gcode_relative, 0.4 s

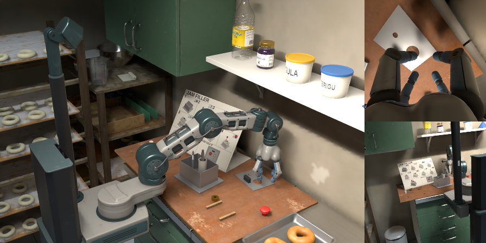R 728 -127 69, 0 0 -100, -1 -100 0, 58, tips 0 -39 158, 38 0 157, 0 38 158, -39 0 157. Base. Camera -459 -1307 1117, 48 76 -43, 85 -53 0

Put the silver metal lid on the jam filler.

G91 G1 X-31.7 Y46.2 Z6.8 A0.2 B0.2 C-3.2 S57.8
